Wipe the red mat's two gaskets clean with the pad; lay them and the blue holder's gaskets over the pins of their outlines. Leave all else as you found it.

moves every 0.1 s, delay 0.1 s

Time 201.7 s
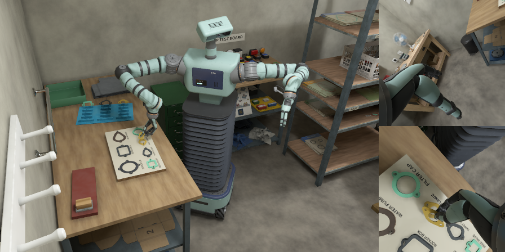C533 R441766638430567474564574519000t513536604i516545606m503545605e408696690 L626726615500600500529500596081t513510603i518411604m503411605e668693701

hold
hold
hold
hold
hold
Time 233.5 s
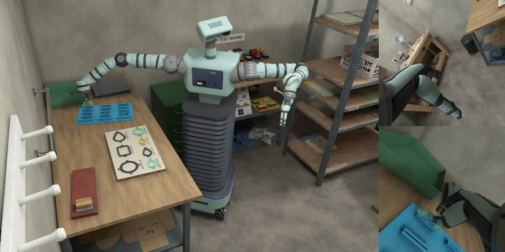C533 R332765739498599512483487598011t513527605i518551606m504551605e401689729 L626726615500600500529500596081t513510603i518411604m503411605e668693701

R502504501t500506500i500494500m500495500
R503510502499500500500
R503507502t500506500i500494500m500495500
Rt500506500i500494500m500495500
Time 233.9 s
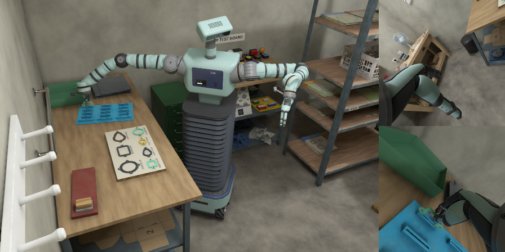C533 R333768739498599512483488598001t513532605i518546606m504547605e401691729 L625726615500600500529500596081t513510603i518411604m503411605e668693701

Rm500495500
Rt500503499i500497499m500500499
Rt501508496i499494497m500499498
R500498501t501513494i499492496m500498498
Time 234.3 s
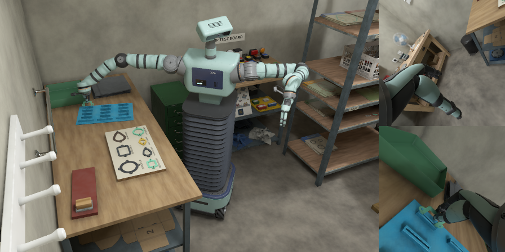C533 R333768739498599512483488598000t513534605i518544606m504545605e401691729 L626726615500600500529500596081t513510603i518411604m503411605e668693701

R500494501t501514494i499491496m500497498
R501489501
R501482501
R501476501
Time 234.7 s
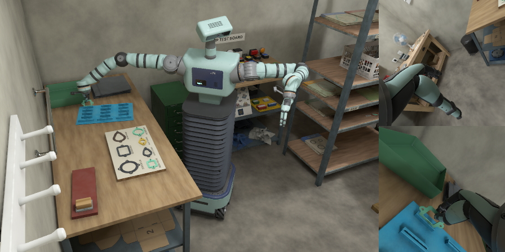C533 R333764739498599512483488598000t513535604i517544605m503545604e401688730 L625726615500600500529500596081t513510603i518411604m503411605e668693701

R501468501
R501465500
R501477501
R501492501
